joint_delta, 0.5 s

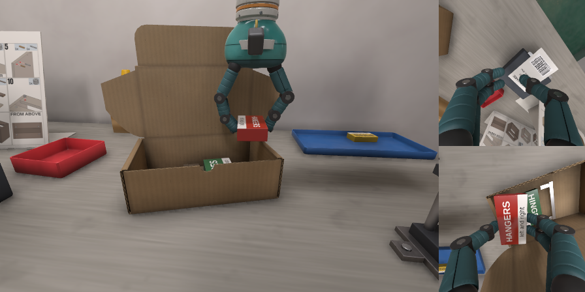R joints 98 96 -83 123 99 -78 6, 393 -334 119, -1 -1 -100, 74 67 -1, 40, tips 0 -28 145, 12 29 146, -12 29 147. L joints 110 33 -78 56 102 -89 -51, 602 48 161, -2 -8 -100, 12 99 -8, 24, tips 0 21 145, 12 -20 146, -12 -20 146. Torso joints 449. Base. Head -42 21. Camera 174 -62 209, 69 -63 -36, -67 -74 0

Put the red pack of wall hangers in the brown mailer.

R493406511412491493346485t500508498i500493499m500493499 L500500500501500500501501t500500500i500499500m500500500 B500500500
